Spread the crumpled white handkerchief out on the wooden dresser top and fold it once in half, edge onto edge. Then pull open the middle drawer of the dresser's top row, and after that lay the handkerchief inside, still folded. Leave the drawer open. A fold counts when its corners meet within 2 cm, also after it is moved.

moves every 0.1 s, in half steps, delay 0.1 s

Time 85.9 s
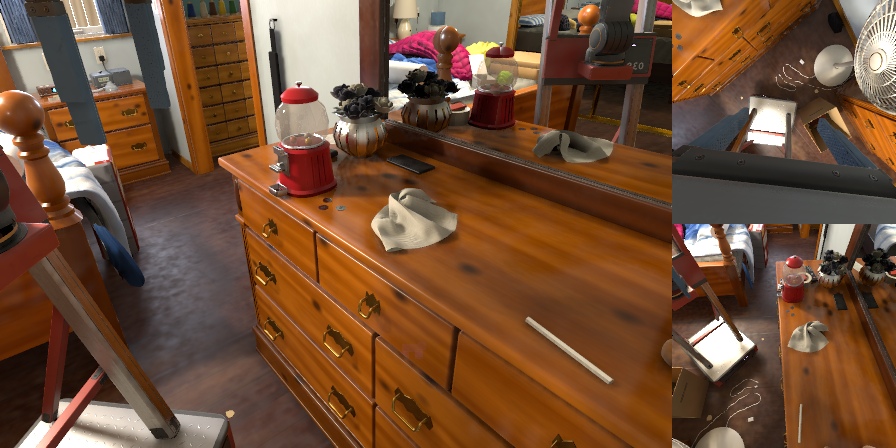C530 R440535374499600500485500401128e342464412

hold
R500504500
R502518501e502518501
R503534499e504536501
R503548499e504546501
R500554500e501544503
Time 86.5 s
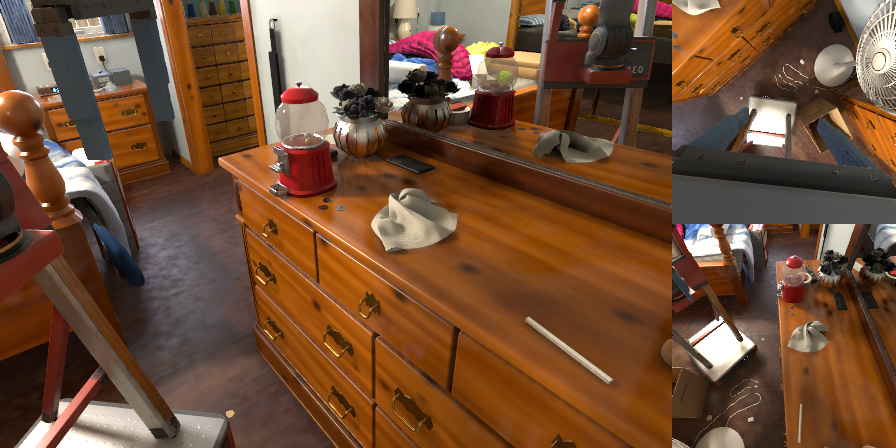C530 R441542374499600500485500401128e342469412

R500552500e501542503
R500542500e501542503
R500538500e501542503
R500538500e499542502
R497534501e499542504
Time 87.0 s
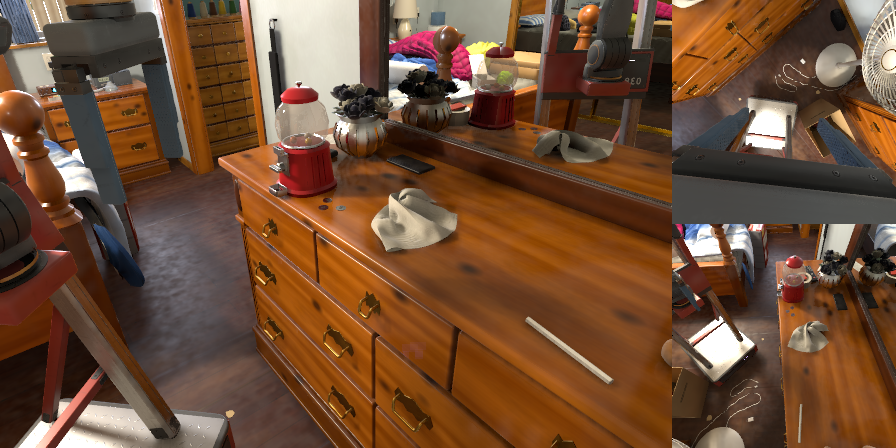C530 R441553374499600500485500401128e343478412

R497522501e499538504
R497508501
hold
hold
hold
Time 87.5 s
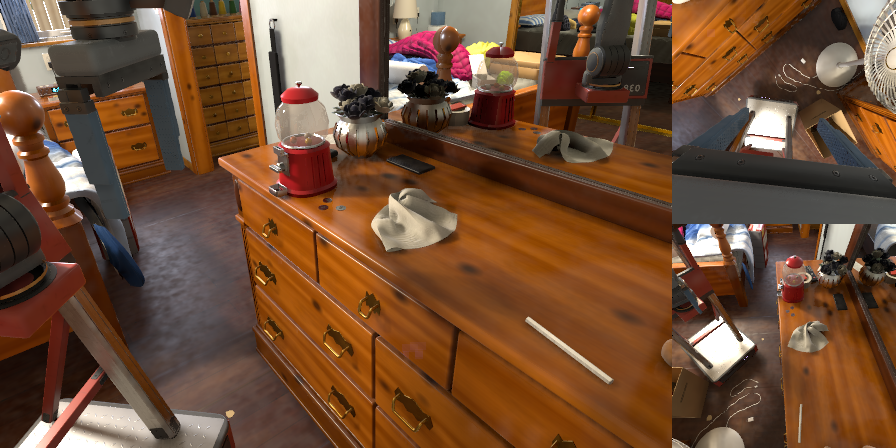C530 R440557374499600500485500401128e342485413

R500502500
R508504507500502500495
R524506520501508498500
R545510539503514497487
R564514555504520495500
R578516565505524493492
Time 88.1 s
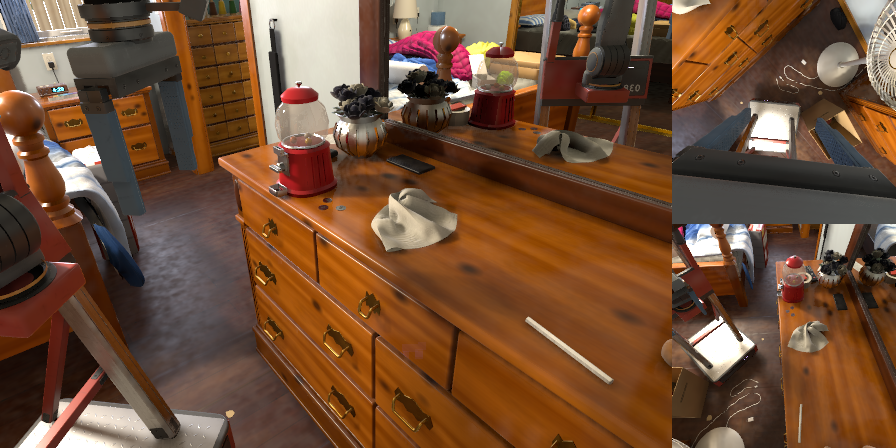C530 R445558379500600501480501402115e345485412

R580516570507526494500
R582516571507526494491
R584518572507526494500
R584518572506526491491
R584518572506526491500
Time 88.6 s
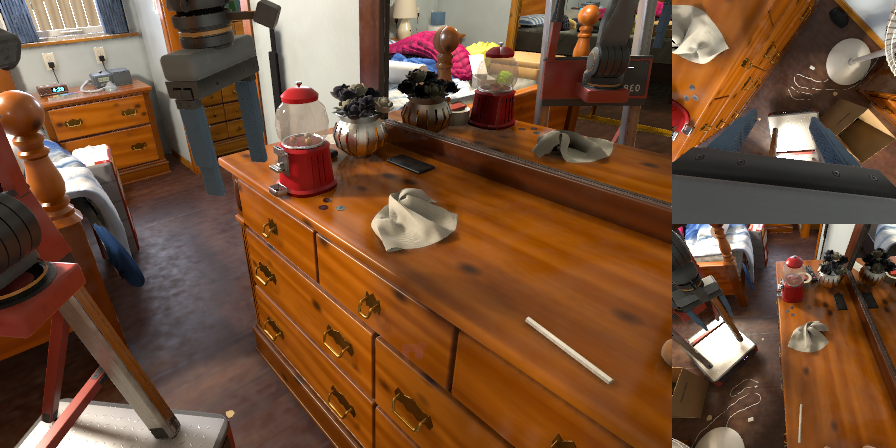C530 R468563399506600504456506410089e360486409

R584516572507526494492
R584518572507526494500
R582518571506524491491
R582516571506524491500
R584516570507526494491
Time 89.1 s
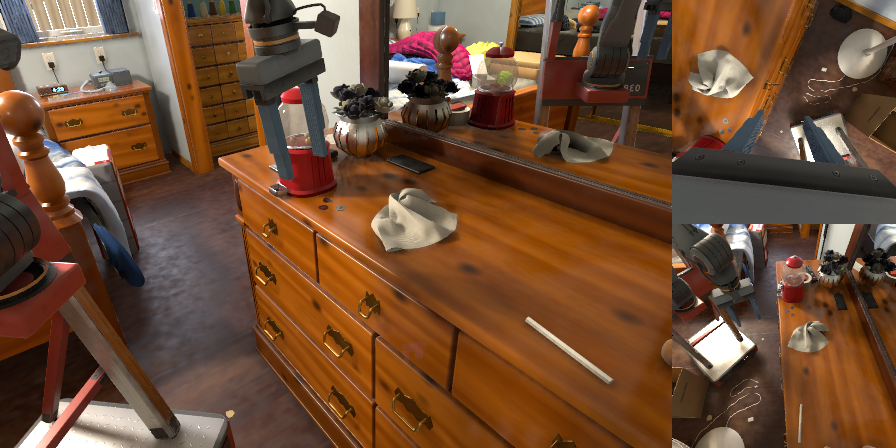C530 R489567417513599506437512423072e377489412

R584518570507526494500
R582516569506526491492
R582516569506526491500
R582520569506526491491
R583528567505526493500
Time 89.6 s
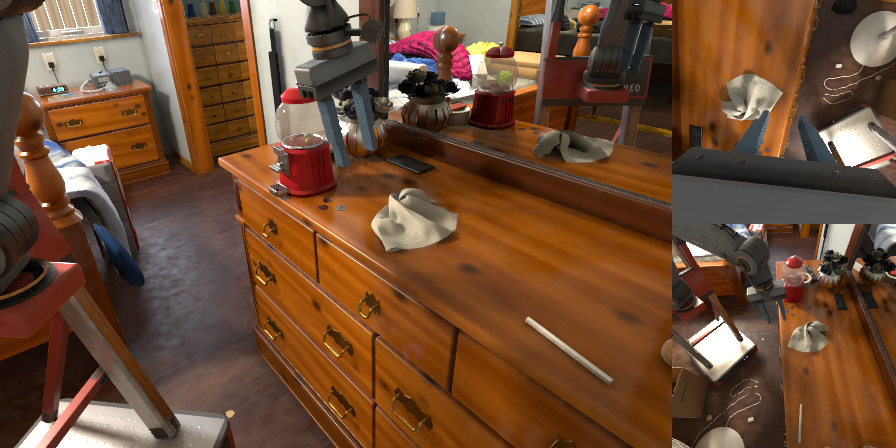C530 R512572436519598506422519441046e395496418

R583532563507526494494
R582542558506524496500
R577548554505520498500
R575558551504514501500
R571564543503512503500
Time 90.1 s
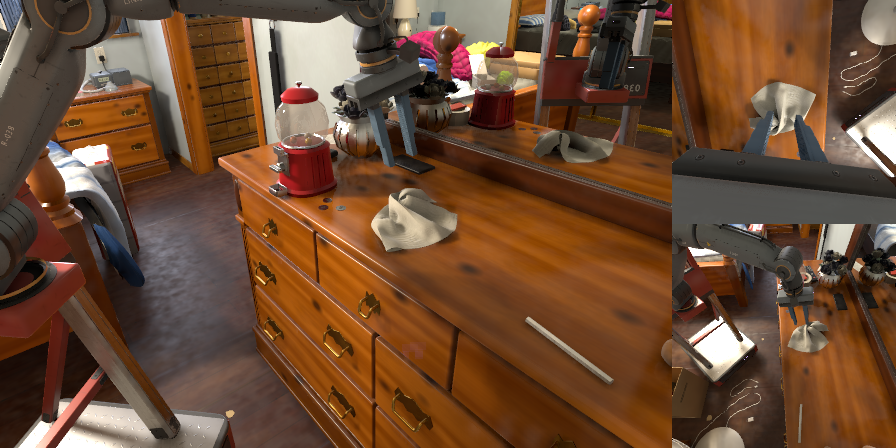C530 R533583452523597505411523460040e415511426

R571572539503512503500
R568576535503512503500
R567578533503510503500
R557578529503510503500
R544572524501508503500
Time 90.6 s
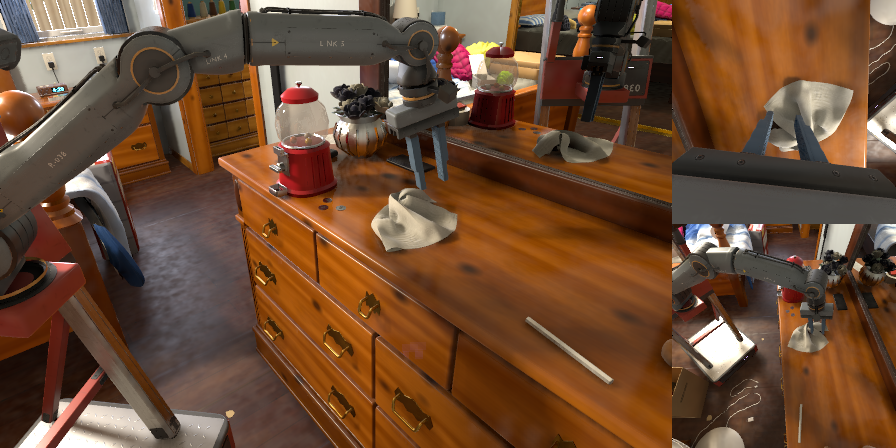C530 R550602462519598505407520470040e436537433

R532564517501506503500
R518562509500502504500
R507560503500500504500
R502552501499500504500
R491538496497500507500
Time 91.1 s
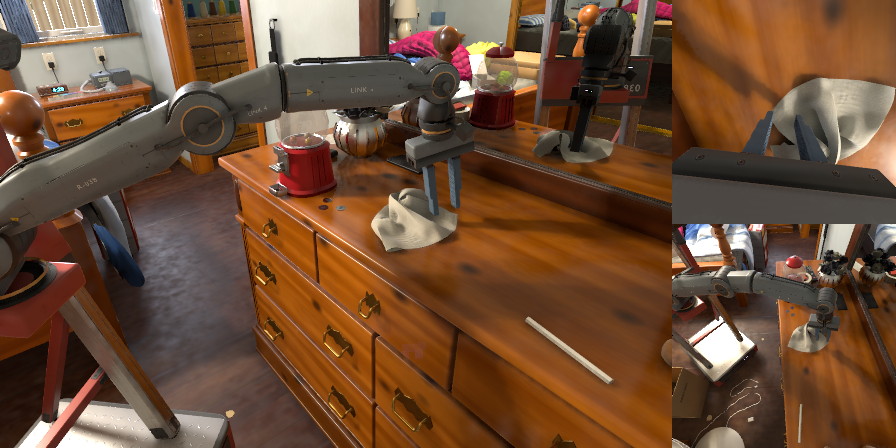C530 R556619465515599505405516473040e443553435

R469522492496500516500
R455514489495500519500
R451514487495500519500
R461512491497500514500
R478510496499500508500
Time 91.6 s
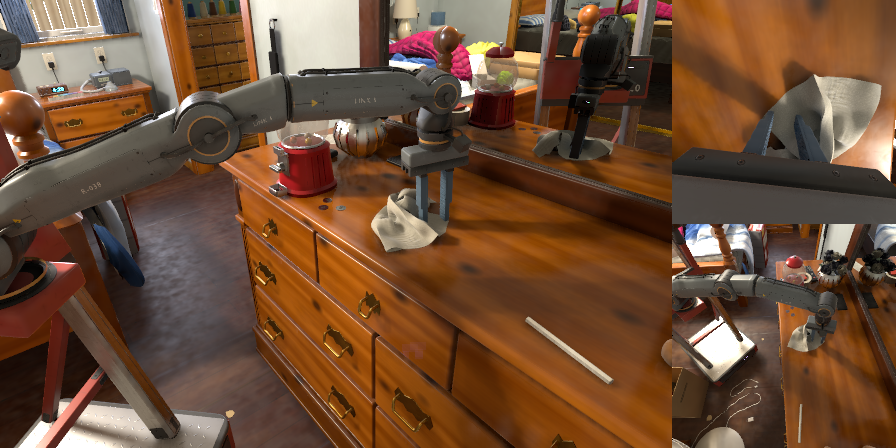C530 R547622462502600501404502473039e444554435

R492510499
hold
hold
hold
R500508500500500500492
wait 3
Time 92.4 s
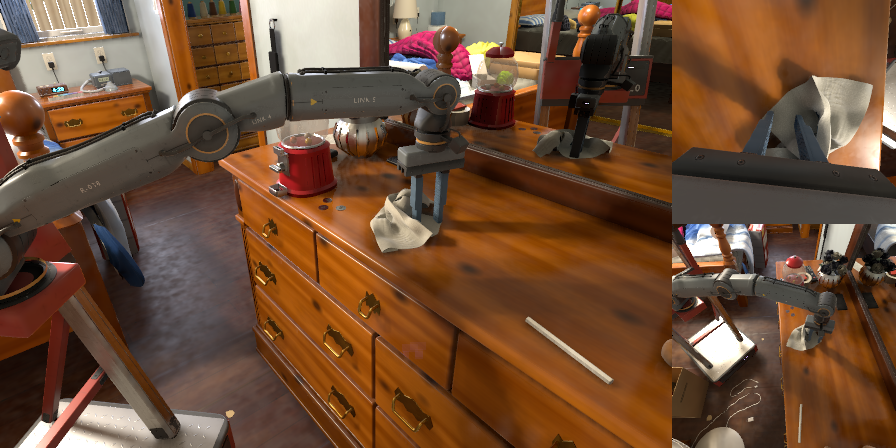C530 R546623462500600500404500473039e444554435

hold
R500508500
R500508500500500500494
R500506500
hold
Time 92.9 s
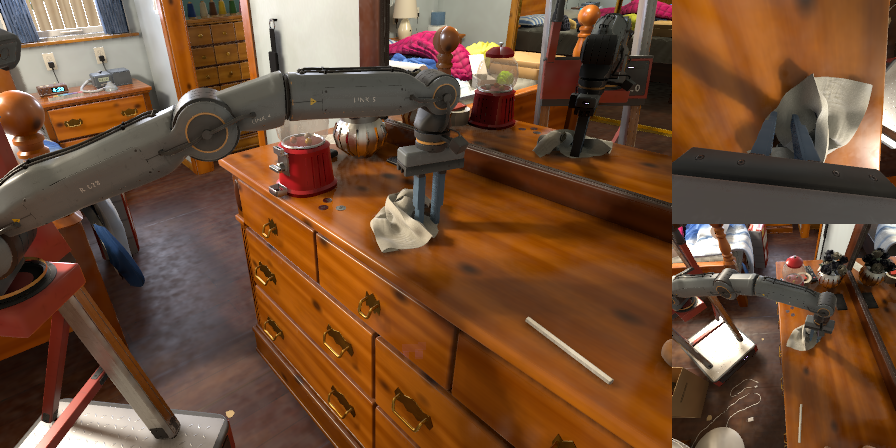C530 R546623462500600500404500473026e444554435

hold
R500506500500500500492
hold
R500504500
hold
R500504500500500500494
hold
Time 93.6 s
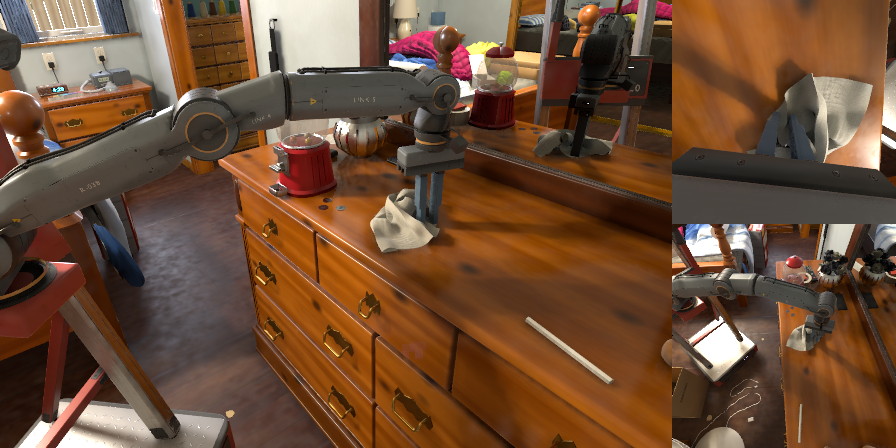C530 R546623462500600500404500473013e443553435

hold
hold
R500502500500500500494
R500502500500500500494
R500502500500500500495
hold
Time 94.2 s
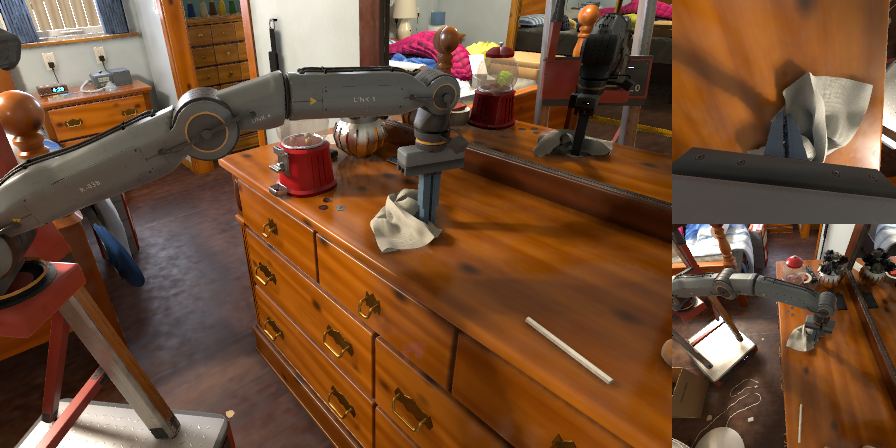C530 R546623462500600500404500473002e443553435

hold
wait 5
R487486490
R474468479502498501500
R460444465
R450436457500496500500
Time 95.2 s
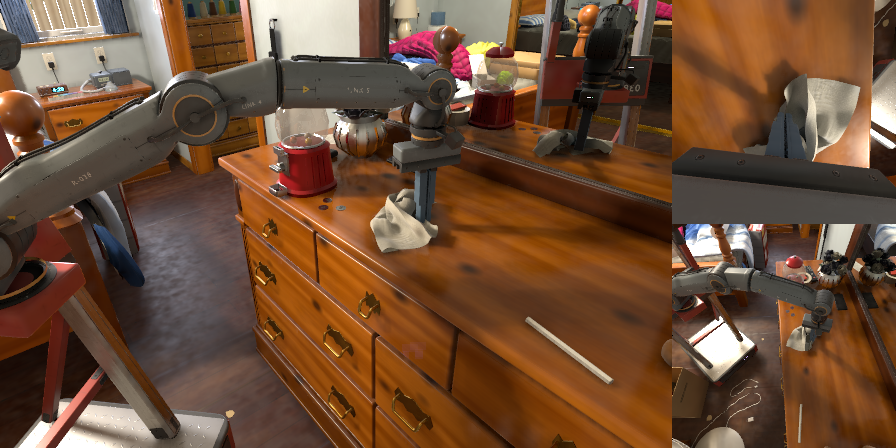C530 R541617458500600501404500472002e438541433

R444426452
R444424452499496502500
R447422455
R449418456499496502500
R452416459499494502500
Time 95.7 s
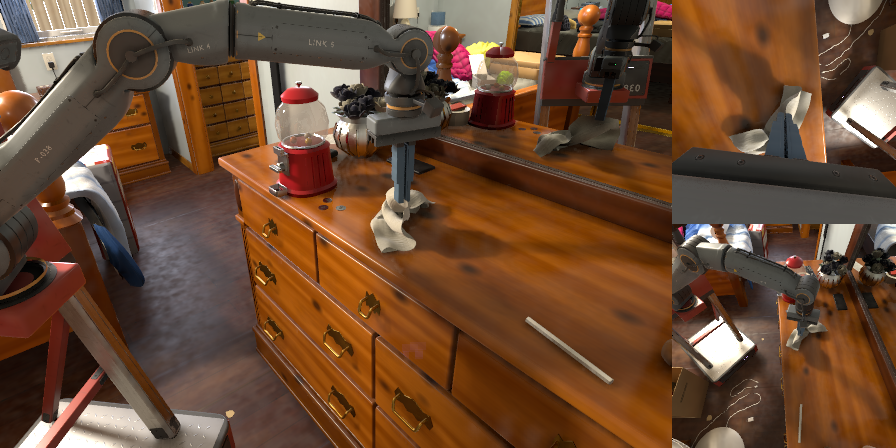C530 R528599447500600501405500469002e426522427

R454412465499492502500
R457410468499492502500
R460408469500492500500
R462406470500490500500
R462406472498490499500
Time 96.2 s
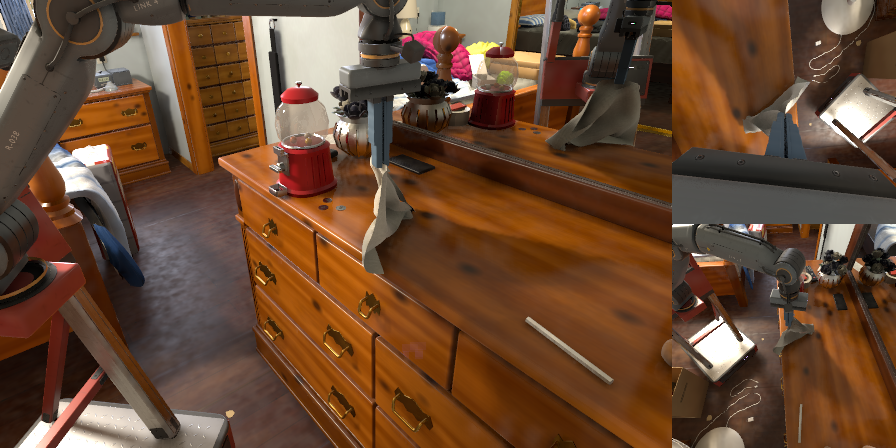C530 R516573437500600501408501462002e411507421

R459410467497490501500
R457414462499490502500
R454420454501488503500
R451424450500484500500
R449434445500482500500
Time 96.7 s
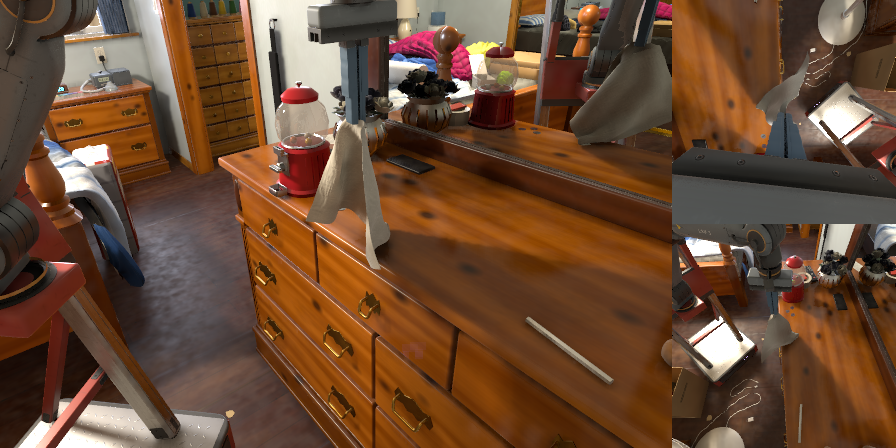C530 R504551426500600501412501452002e401500416

R449442445499480502500
R460458454499484502500
R470470467497490501500
R486486481
R494496493500498500500
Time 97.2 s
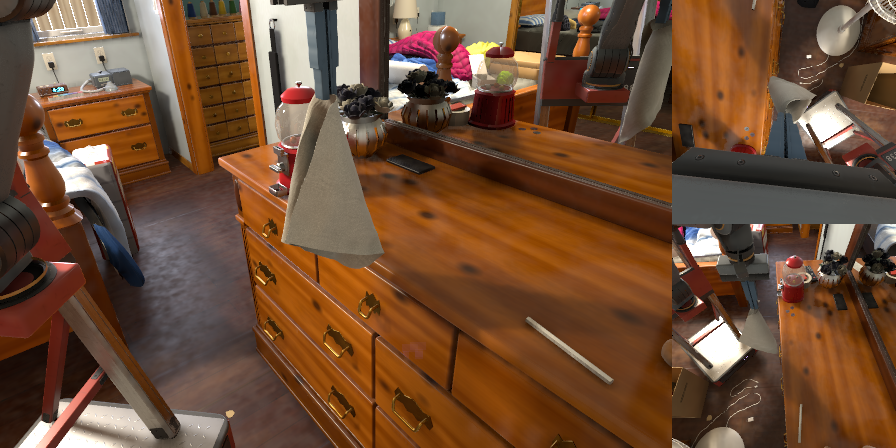C530 R495540416500600500419500442002e393495412

hold
hold
R502500501
hold
hold
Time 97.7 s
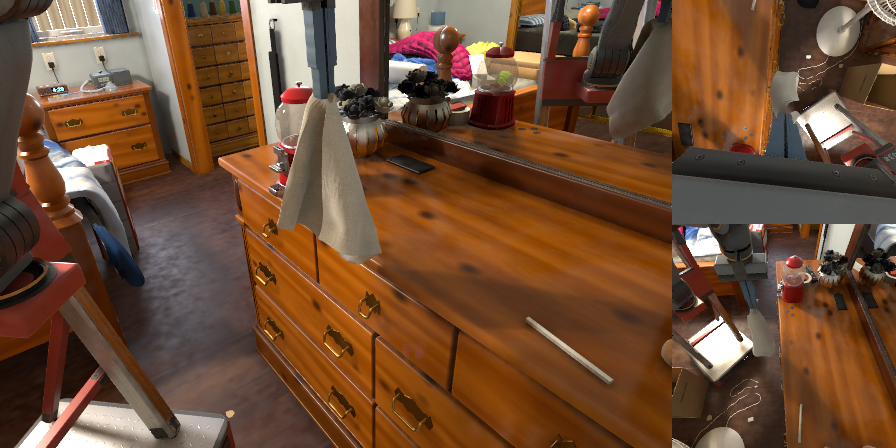C530 R495540416500600500419500441002e392495412

hold
hold
hold
hold
hold
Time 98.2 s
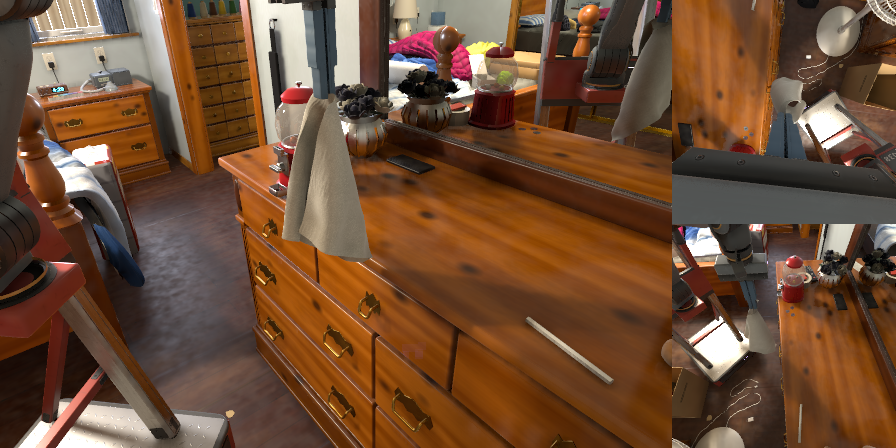C530 R495540416500600500419500442002e393495412

hold
hold
hold
hold
hold
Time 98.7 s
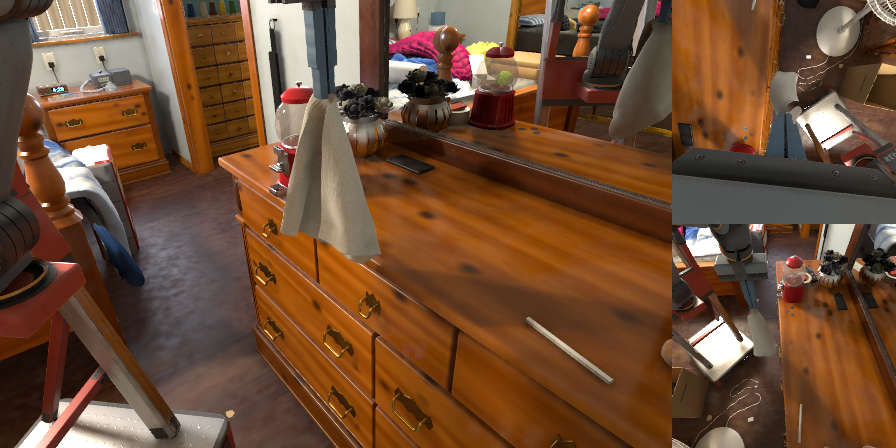C530 R495540416500600500419500442002e393495412

hold
hold
hold
hold
hold
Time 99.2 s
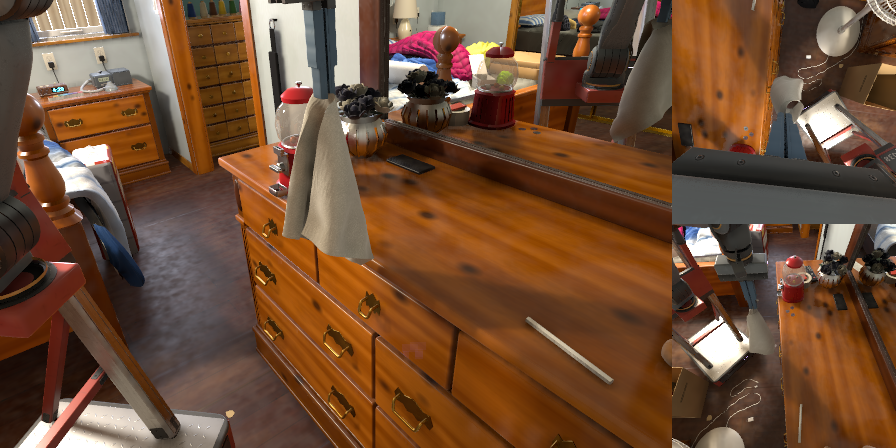C530 R495540416500600500419500442002e393495412

hold
hold
hold
hold
hold
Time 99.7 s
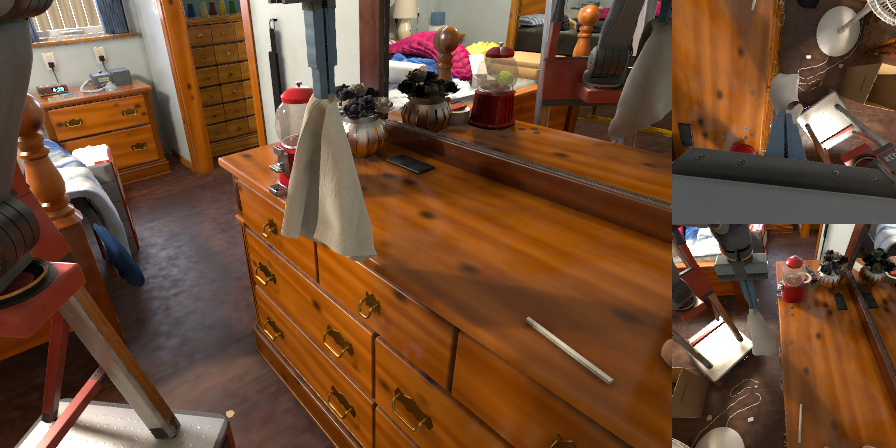C530 R495540416500600500419500442002e393495412

hold
hold
hold
hold
hold
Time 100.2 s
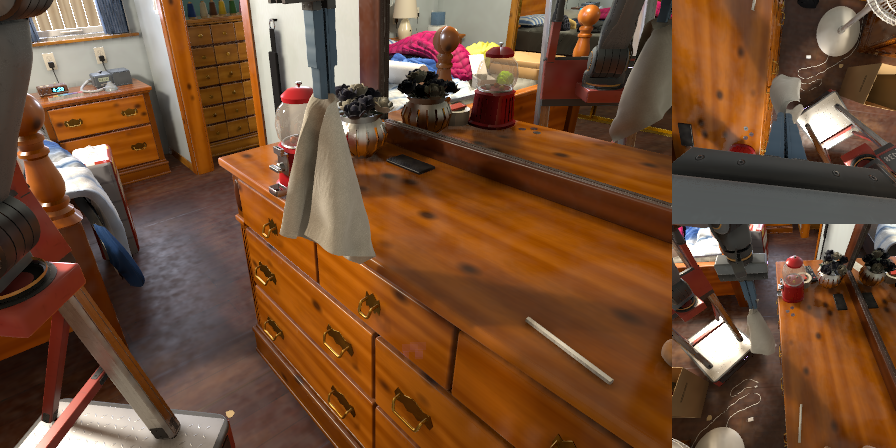C530 R495540416500600500419500442002e393495412

hold
hold
hold
hold
hold
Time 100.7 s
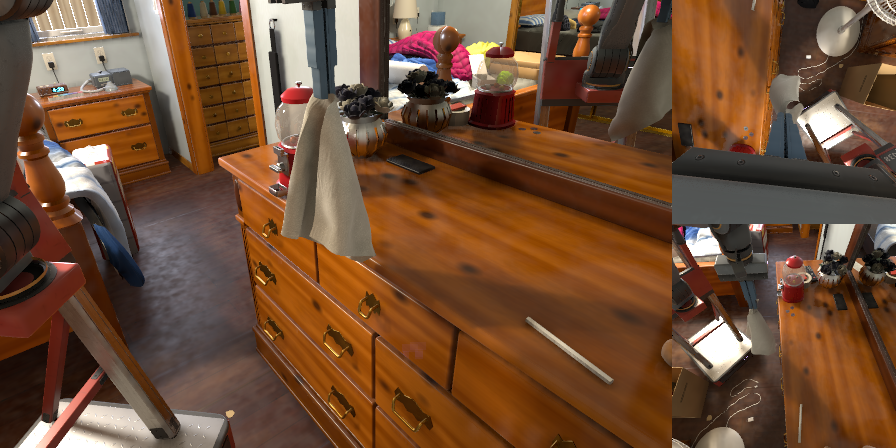C530 R495540416500600500419500442002e393495412

hold
hold
hold
hold
hold
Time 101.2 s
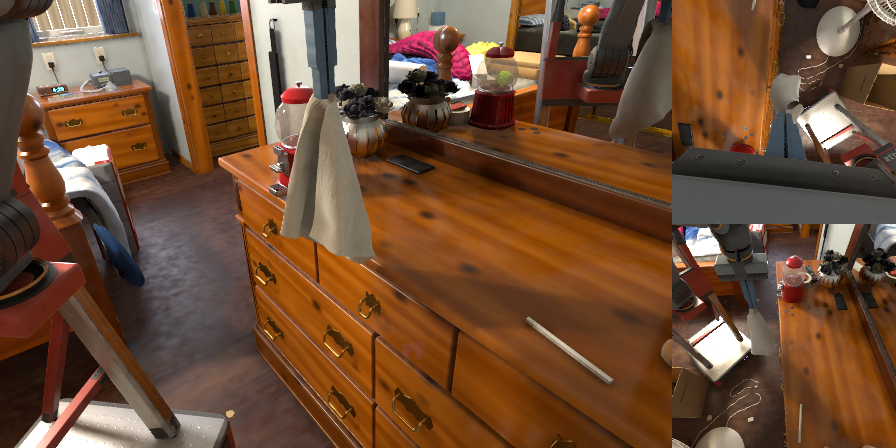C530 R495540416500600500419500442002e393495412

hold
hold
hold
hold
hold
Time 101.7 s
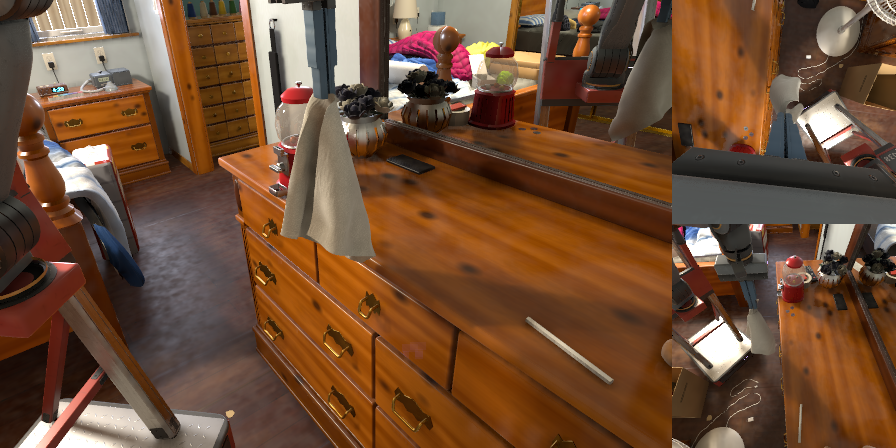C530 R495540416500600500419500442002e393495412

hold
hold
hold
hold
hold
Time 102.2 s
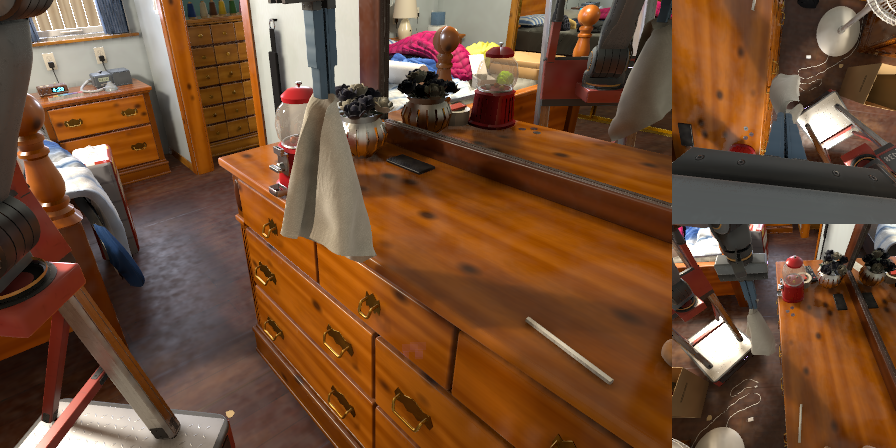C530 R495540416500600500419500442002e393495412

hold
hold
hold
hold
hold
R500504500
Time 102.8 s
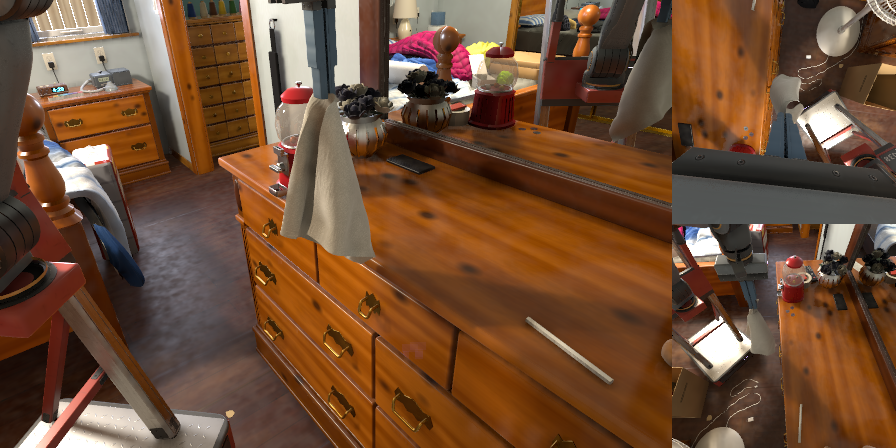C530 R495540416500600500419500442002e393495412

R500524500500496500500
R502550501500494500500
R506578502500490500500
R507598505500488500500
R505608504500488500500
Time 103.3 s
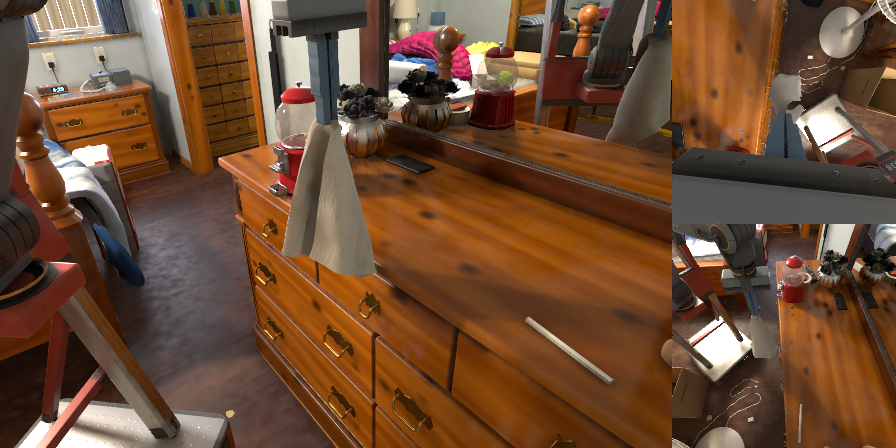C530 R496556416499600500423500436002e391494412

R505610504498488499500
R506612502498486499500
R505612504501486498500
R505610504501486498500
R507608505500488500500
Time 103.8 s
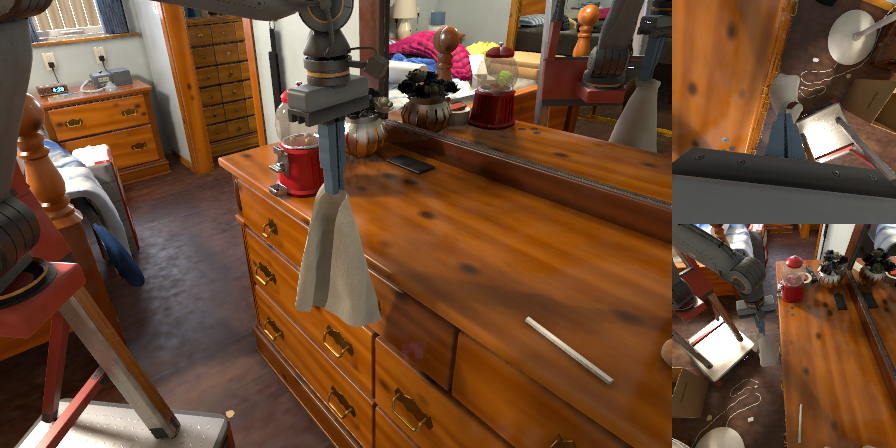C530 R497586417500600500431500427002e393495413

R510606506500488500500
R514602508501486498500
R520584514501490498500
R527566519
R537550527
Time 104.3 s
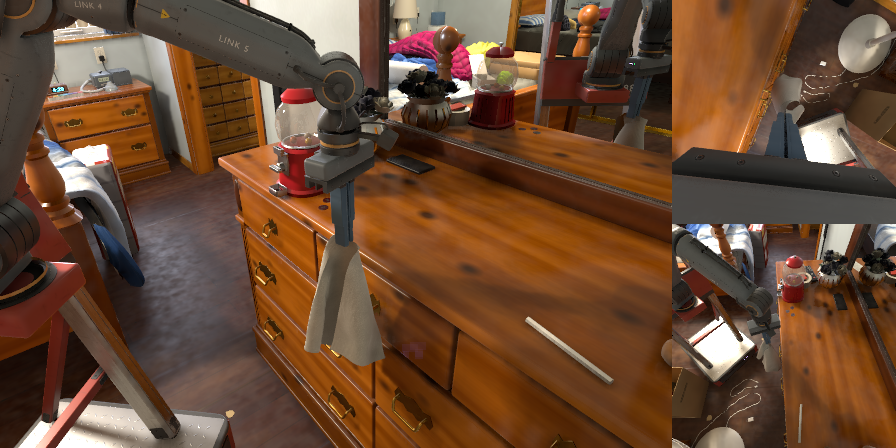C530 R501610421500600500438500422002e403501414

R543542532
R549534534500502500500
R549528534500504500500
R550520537501506498500
R552512538501508498500
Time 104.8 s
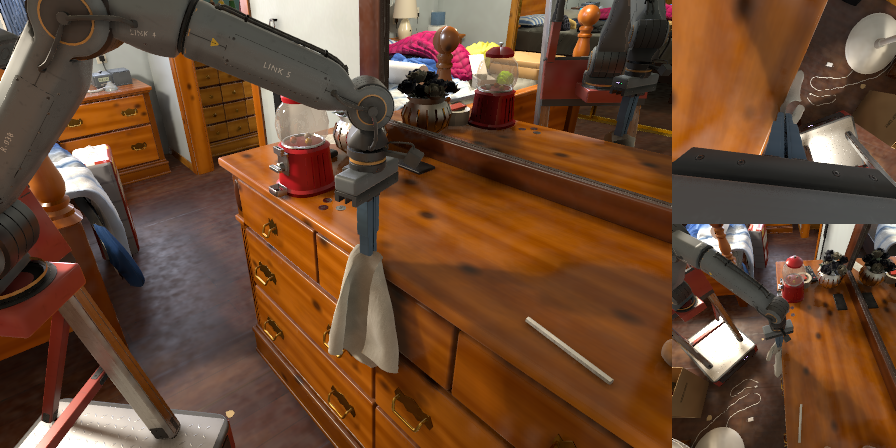C530 R514619430499600500436500423002e416510418

R554506538501510498500
R557506542500512500500
R558502544500514500500
R560500543501514498500
R560498543501512498500
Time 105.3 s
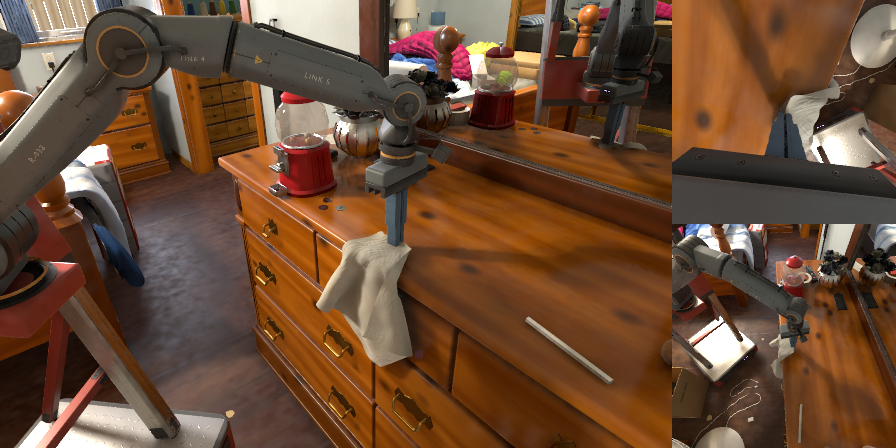C530 R528620440499600500428499431002e428523424

R562498544501512498500
R566498545504512491500
R570496547507510483500
R573494550507506477500
R576496552508506475500
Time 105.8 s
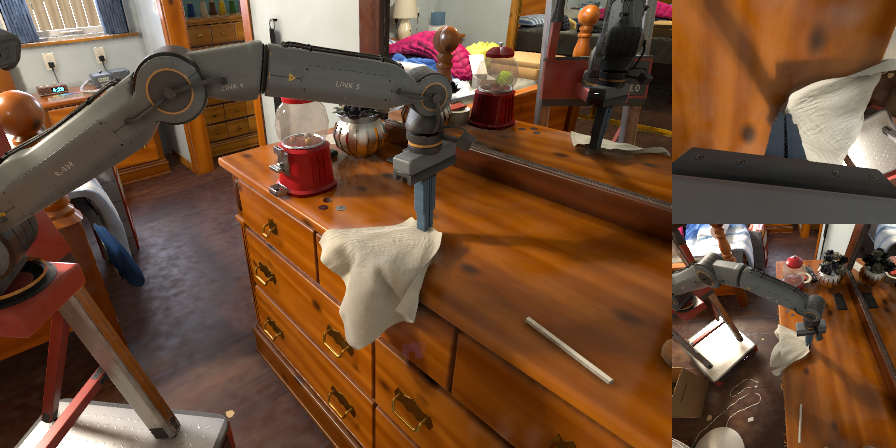C530 R546619453509600503422509438002e437537429

R577494550508506475500
R577496550508506475500
R575496551507504471500
R575494549509502467500
R575494549511500466500
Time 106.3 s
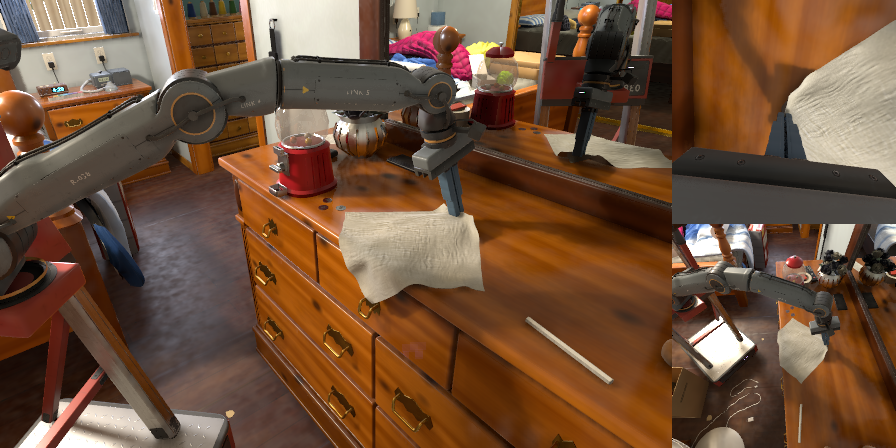C530 R564618465530595508423528442002e440545433

R575496549513500467500
R573494548512500464500
R572496548511500466500
R561494541510500470500
R550496532508500475500
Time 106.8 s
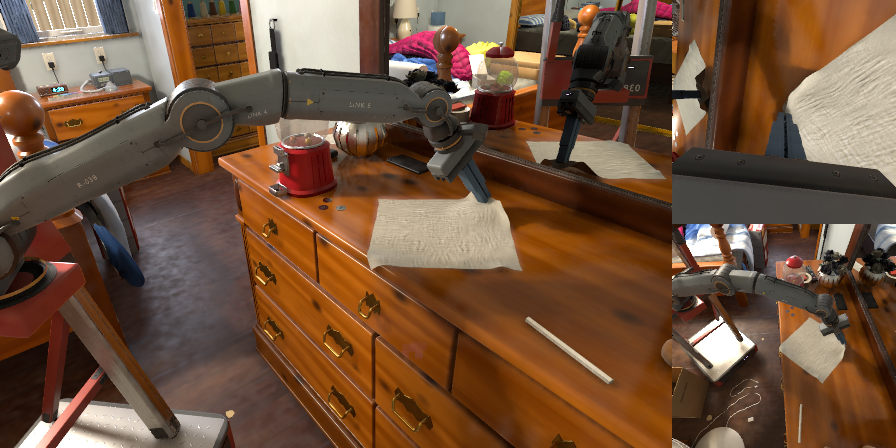C530 R583617478556581517436555447002e442550437

R529496518
R510500506502500494500
hold
hold
hold
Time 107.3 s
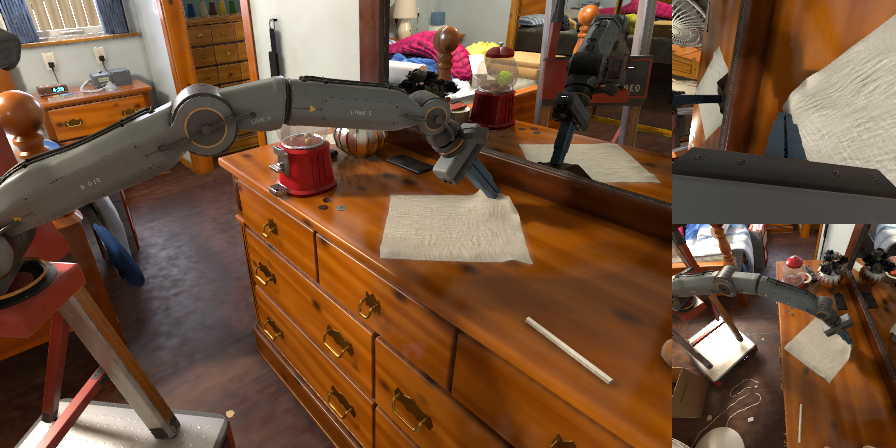C530 R588617481563576519441562448002e442552438

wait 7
R500496500500500500528
R500494500
R500492500
R500492500
R500490500
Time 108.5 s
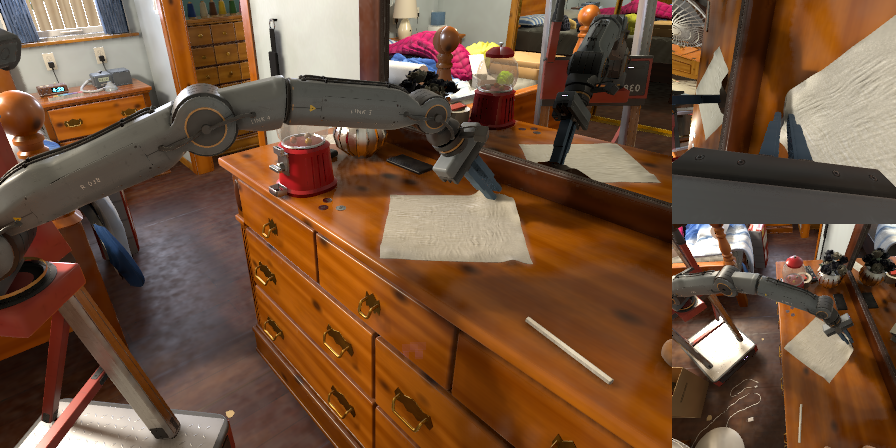C530 R588615481563576519441562448030e442552438

R500488500
R495474496501500498500
R487460495
R467450496496498505500
R451458500495498513500
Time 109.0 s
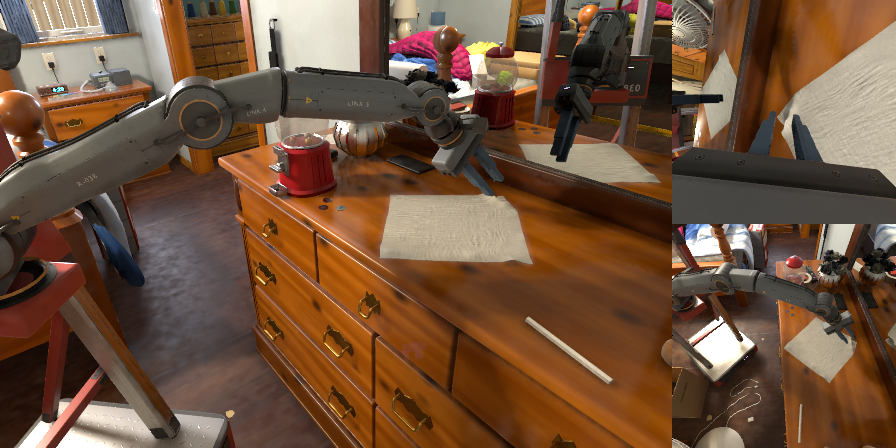C530 R586609480563575519441562448030e439545437

R431468505491496522500
R417482508490496530500
R407488513489496534500
R403490511488496536500
R400494514488494536500
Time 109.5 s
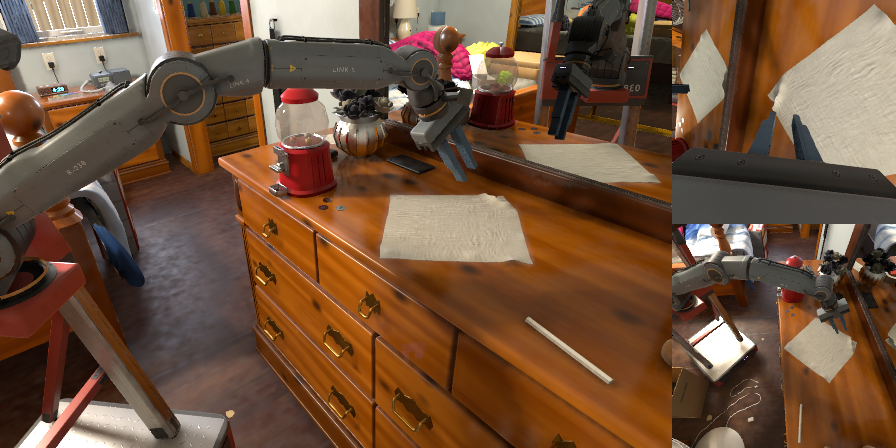C530 R566602482544589514431543442030e434537440

R398492513488494536500
R399490512489496534500
R405494512489496534500
R421494510491496529500
R441496507494496521500
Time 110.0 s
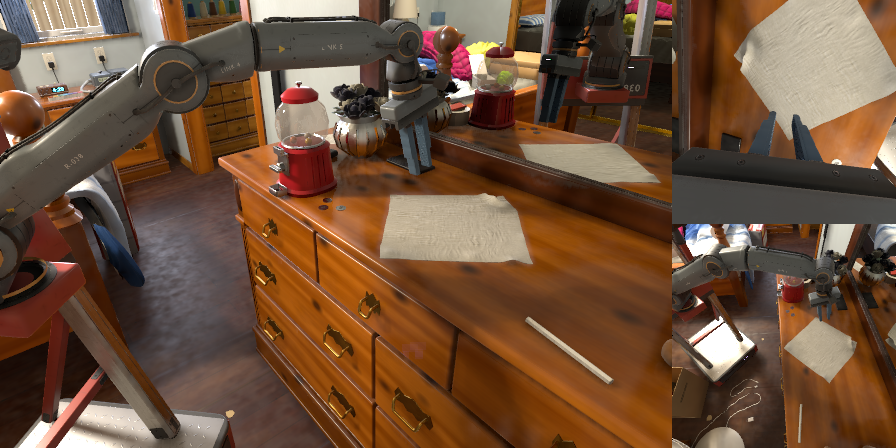C530 R543600485518598506425518436030e431535443

R466496504497498514500
hold
hold
hold
R494508476
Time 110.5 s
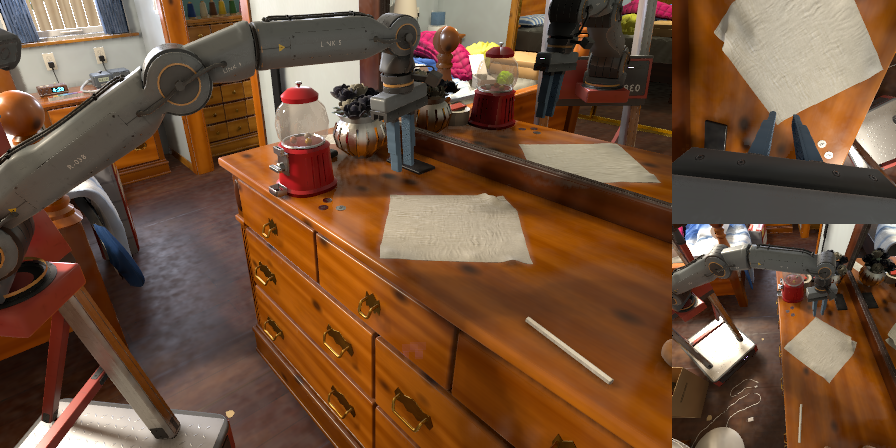C530 R535599486508600503425508435030e432536444

R488514450499502502503
R482516420499504504500
R479524406499506504505
R477524396499506504500
R475526394498504506500
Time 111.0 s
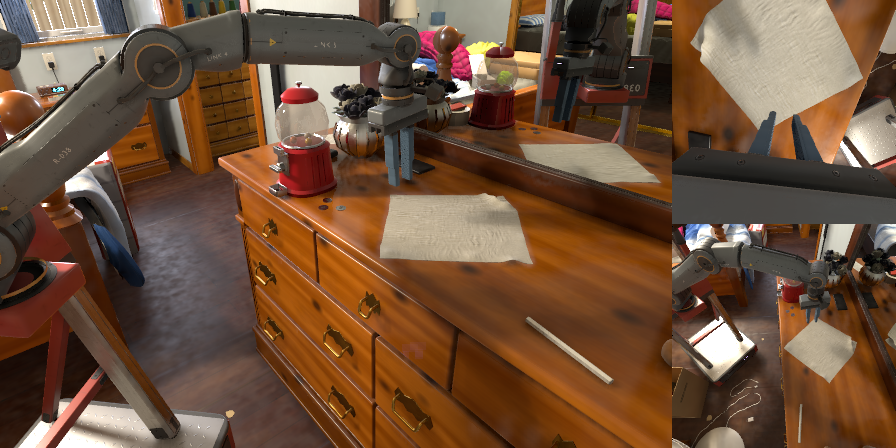C530 R531604468506600503423506437035e426523434

R476526392498504506500
R474528393498504506504
R474528397496504505500
R477534405496506505500
R483542429
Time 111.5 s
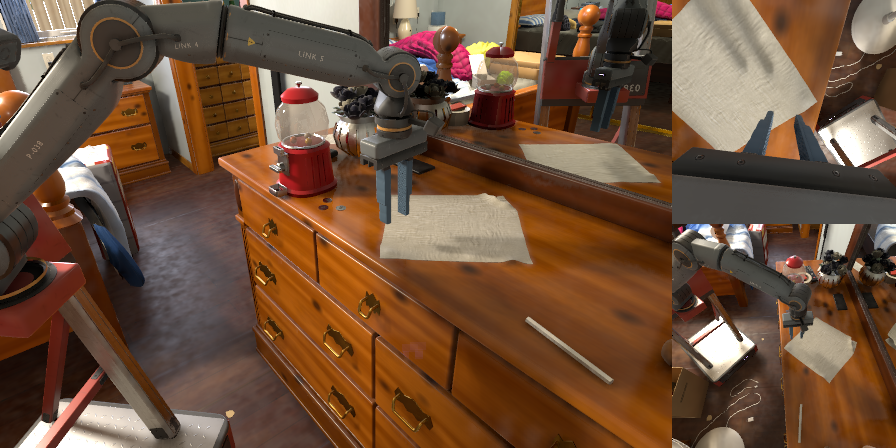C530 R524611441501600501420501440039e422516422

R492552456499502502500
R495552479
R498546493
R500528500
hold
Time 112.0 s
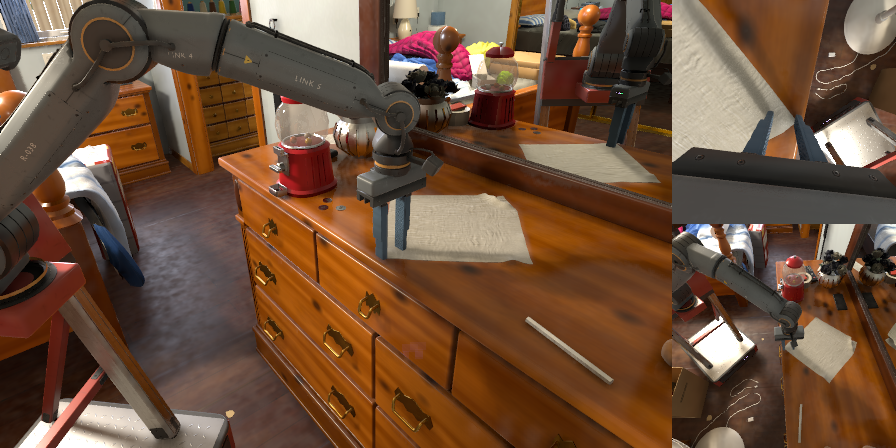C530 R523622432500600500419500441039e423517420

hold
R500510500500500500493
R500508500500500500490
R500506500500500500490
R500506500500500500490
hold
R500506500500500500496
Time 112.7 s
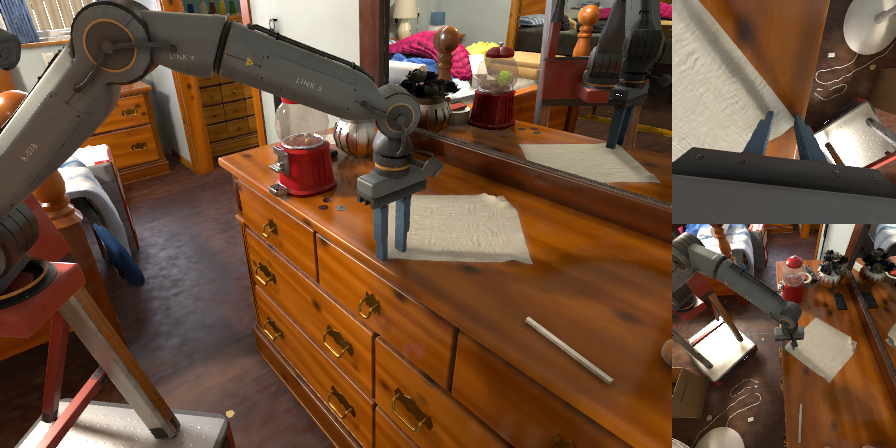C530 R523623432500600500419500441029e423518420

hold
R499506502500500500492
hold
R499504502500500500494
hold
